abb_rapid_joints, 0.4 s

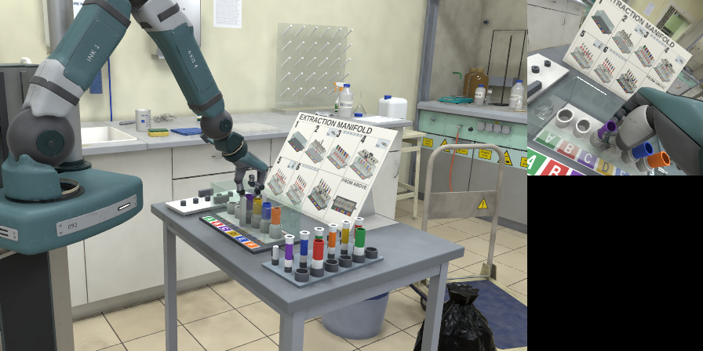R joints -66 26 124 -9 15, 246 477 90, -13 10 -99, 59 81 0, 8, tips 15 30 124, 15 61 125, 7 45 63. Torso joints 670. Base. Camera 827 -632 464, -43 87 -25, 89 45 3
MoveAbsJ [-66.1,25.8,124.5,-8.5,15.0], vmax, fine, tool0;
g_MoveTo 8.2;
Set_thumb [15.2,29.7,124.1];
Set_index [15.4,61.1,125.4];
Set_middle [6.9,44.7,63.0];
Set_torso [669.8];
Set_base [0.0,0.0,0.0];

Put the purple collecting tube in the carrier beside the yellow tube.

MoveAbsJ [-66.0,25.9,124.4,-8.6,15.0], vmax, fine, tool0;
g_MoveTo 17.8;
Set_thumb [15.0,21.4,124.2];
Set_index [15.3,70.5,125.5];
Set_middle [6.9,44.7,64.0];
Set_base [-0.1,0.0,0.0];
